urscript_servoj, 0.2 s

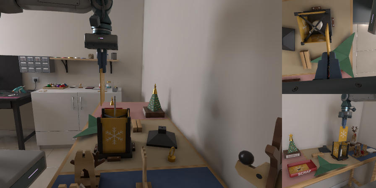R joints -82 11 -66 83 9 93 101, 436 185 303, 0 -1 -100, -99 -11 0, 2. Torso joints 405. Camera 579 -365 327, 0 98 -20, 100 0 3
servoj([-1.4385, 0.1838, -1.1556, 1.4562, 0.1628, 1.6151, 1.7585])
rq_move(251)
set_torso([0.405])

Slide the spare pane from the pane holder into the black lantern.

servoj([-1.4526, 0.1577, -1.1583, 1.5115, 0.1360, 1.5726, 1.7619])
rq_move(254)
